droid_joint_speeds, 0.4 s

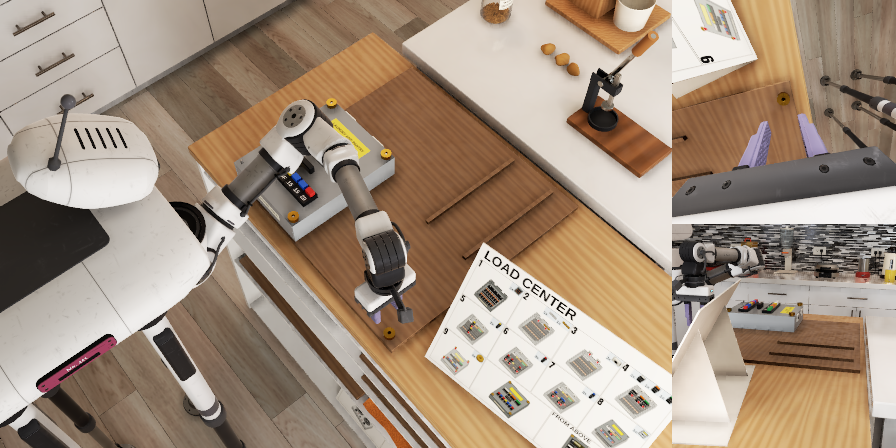R joints -7 111 75 112 65 96 -17, 490 -340 107, 0 0 -100, -100 2 0, 39. Torso joints 541. Base. Camera 64 -862 1476, 29 46 -84, 79 -61 -6

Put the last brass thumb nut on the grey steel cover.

[0.08, 0.01, 0.19, 0.01, 0.07, -0.16, -0.70, 0.65, 0.001, 0.000, 0.000, 0.000]
